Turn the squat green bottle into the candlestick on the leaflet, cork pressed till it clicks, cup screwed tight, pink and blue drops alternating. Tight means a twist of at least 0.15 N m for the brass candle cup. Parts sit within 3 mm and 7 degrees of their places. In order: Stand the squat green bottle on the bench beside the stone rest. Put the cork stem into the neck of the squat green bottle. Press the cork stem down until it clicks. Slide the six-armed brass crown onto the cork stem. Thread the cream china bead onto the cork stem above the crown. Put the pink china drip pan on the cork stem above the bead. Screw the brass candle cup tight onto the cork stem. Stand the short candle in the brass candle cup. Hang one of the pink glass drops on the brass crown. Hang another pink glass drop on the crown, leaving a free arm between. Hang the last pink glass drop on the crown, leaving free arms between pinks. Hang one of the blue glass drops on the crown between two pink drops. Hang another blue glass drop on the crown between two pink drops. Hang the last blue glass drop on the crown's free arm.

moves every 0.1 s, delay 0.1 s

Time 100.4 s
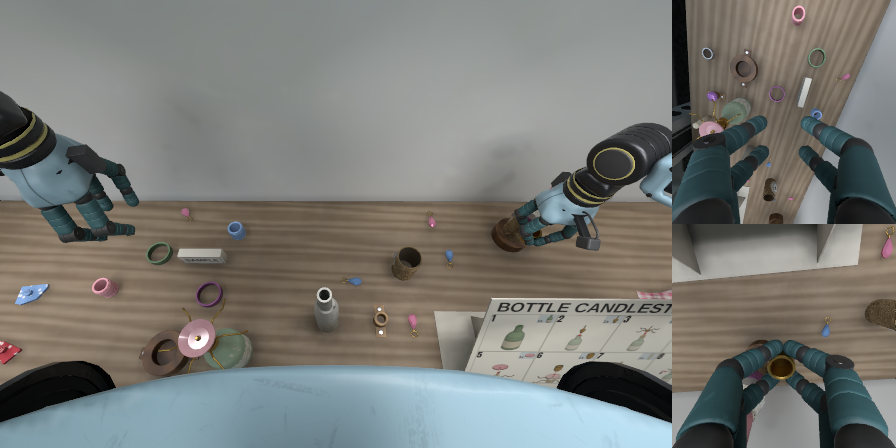C560 R594626318500600500400500502000t519492631i519507630m481508631r481488630e625552249 L420588304500600501479500598034t518525631i519475631m481475631r481525631e371547246 E500560

R442483506500458500500e491502534
R443483506499458500500
R443483506499458500500i500500501
R443484506500458500500
R443483506500458501500
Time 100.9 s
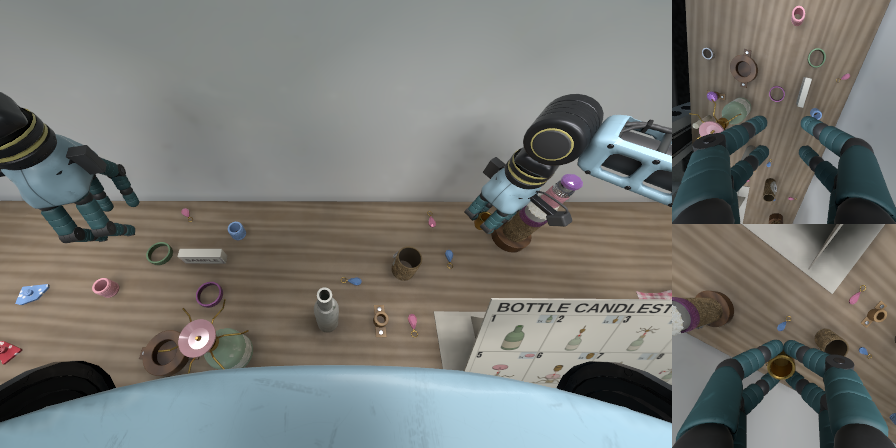C560 R568619321501600500420501440000t519492631i519507630m481508631r481488630e621554264 L420588304500600501479500598034t518525631i519475631m481475631r481525631e371547246 E500560

R444483506500457501500
R444483506500458500500
R444483506500458500500e467498541
R443483506500458500500e465494539
R444483506500458501500
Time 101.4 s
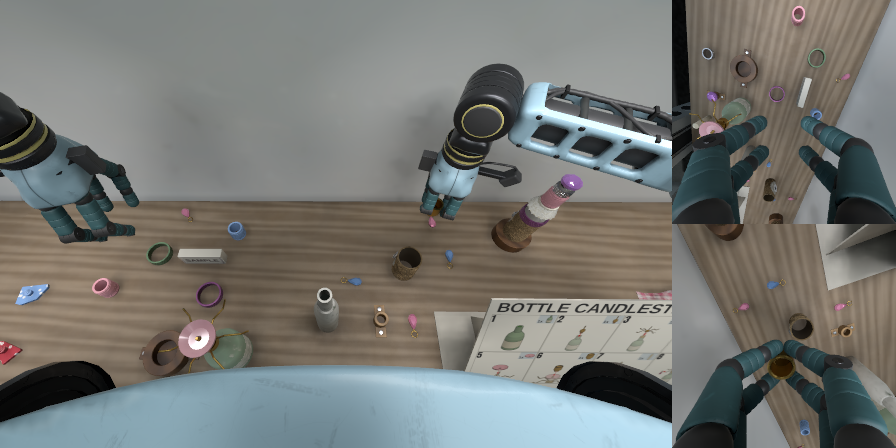C560 R543612324502600500475501403000t519492631i519507631m481508631r481488630e609555283 L420589304500600501479499598034t518525631i519475631m481475631r481525631e372547246 E500560

R443484505500458501500
R443484505500458500500
R444485505500461500500
R446489505500466500500
R455493504501474501500
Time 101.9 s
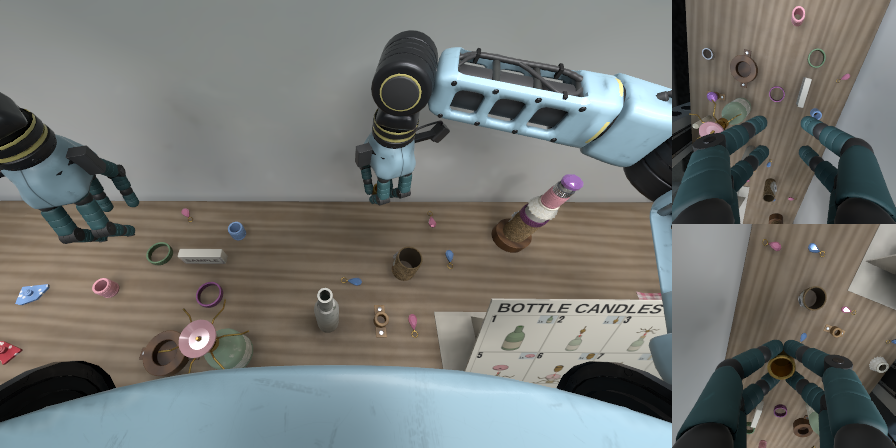C560 R520605327502600500533499406000t519492631i519507631m481508631r481488630e590552298 L420589304500600501479500598034t518525631i519475631m481475631r481525631e372547246 E500560

R467497503501482501500
R481498502501490501500
hold
hold
R501500499
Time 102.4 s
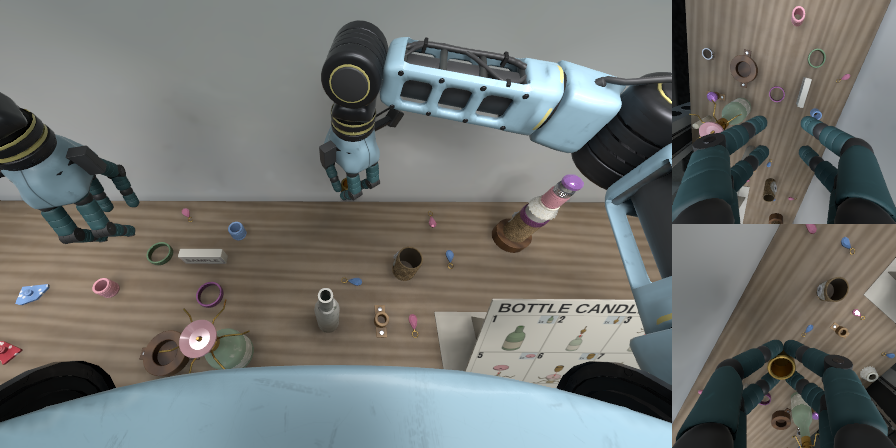C560 R506603329502600501557500418000t519492631i519507631m481508631r481488630e577552304 L420589304501600501479500598034t519525631i519475631m481475631r481525631e372547246 E500560

hold
hold
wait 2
R503500499
hold
hold
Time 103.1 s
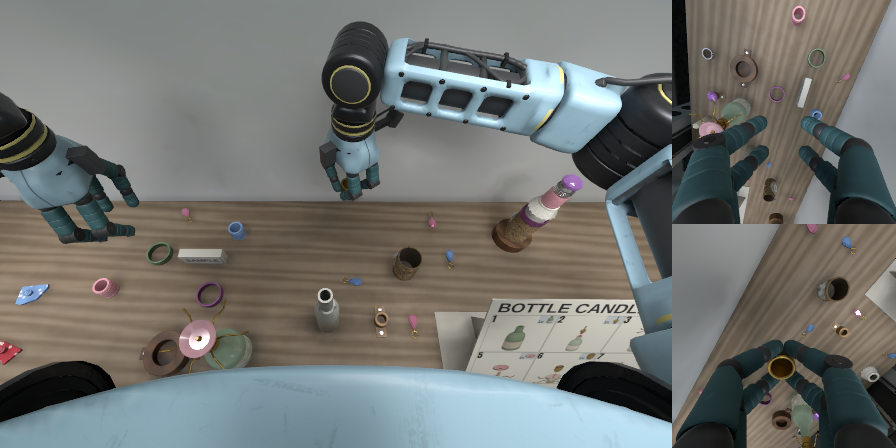C560 R506604329501600501557500418000t519492631i519507631m481508631r481488630e577552303 L420589304501600501479500598034t518525631i519475631m481475631r481525631e372547246 E500560

hold
hold
B498502500
B493507500
B485514500
B477522500
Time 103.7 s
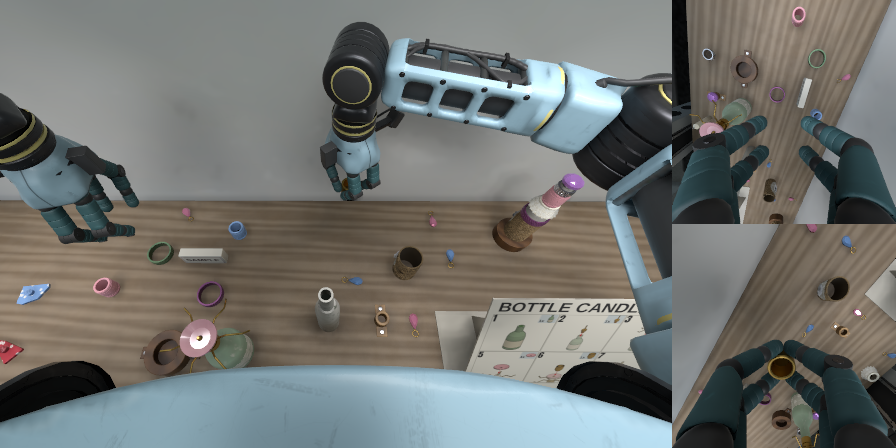C561 R505604328501600501557500418000t519492631i519507631m481508631r481488630e577552302 L420589304500600500479500598034t518525631i519475631m481475631r481525631e371547244 E500560

B470529500
B464534501
R498499498 B458539501
B455542500
B453545500
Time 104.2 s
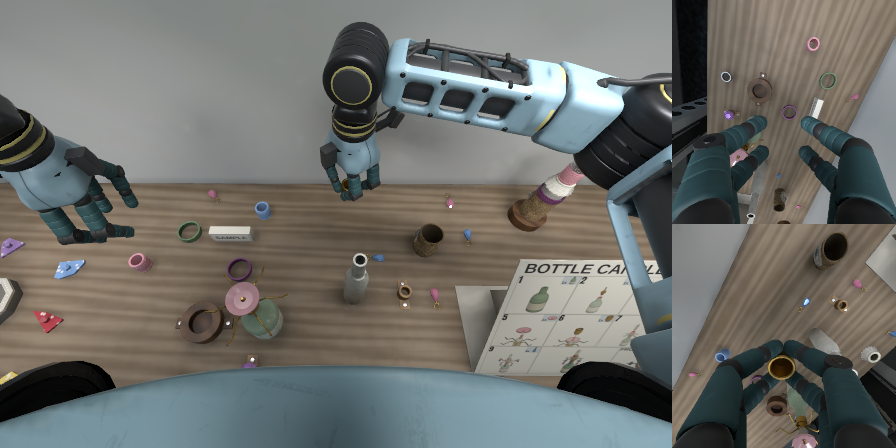C561 R506604328501600501557500418000t519492631i519507631m481508631r481488630e575552301 L420588304501600501479499598034t518525631i519475631m481475631r481525631e369547242 E500560

B452546500
B452545500
B454543501
B457541501
B461537500
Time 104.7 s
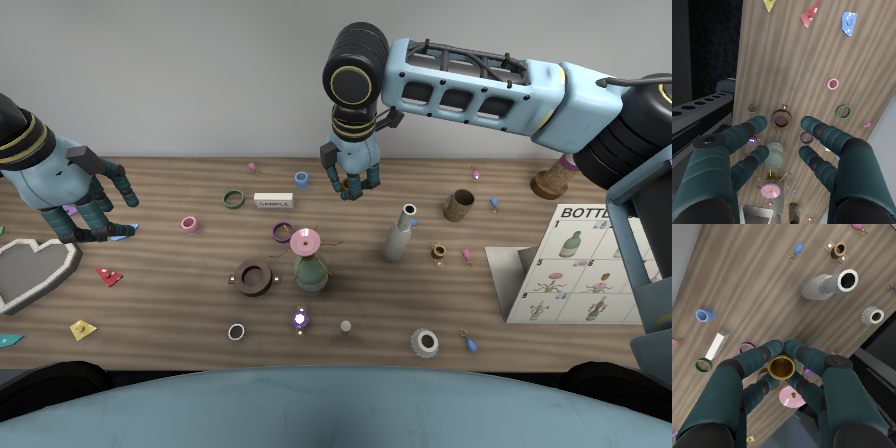C560 R506604329501600501557500418000t519492631i519507631m481508631r481488630e578552304 L420589304501600501479499598034t518525631i519475631m481475631r481525631e372547246 E500560

B466532500
B473526500
B480519500
B488511500
hold
